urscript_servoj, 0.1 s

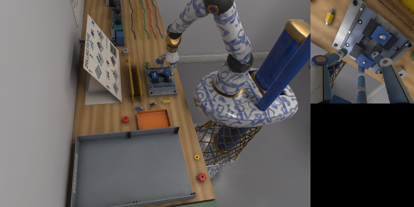R joints -8 31 -51 133 48 40 7, 328 -174 74, 3 10 -99, 3 -99 -10, 47, tips 0 -49 147, 22 10 153, -20 9 151. Torso joints 591. Base. Camera 607 651 910, -16 -59 -79, -98 17 7
servoj([-0.1376, 0.5352, -0.8988, 2.3250, 0.8461, 0.6985, 0.1177])
rq_move(171)
set_thumb([0.000, -0.049, 0.147])
set_index([0.022, 0.010, 0.153])
set_middle([-0.020, 0.009, 0.151])
set_torso([0.591])
set_base([0.000, 0.000, 0.0000])

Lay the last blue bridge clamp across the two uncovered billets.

servoj([-0.1059, 0.5557, -0.8648, 2.3273, 0.8828, 0.6781, 0.0833])
rq_move(197)
set_thumb([0.000, -0.048, 0.147])
set_index([0.012, 0.008, 0.150])
set_middle([-0.011, 0.007, 0.149])
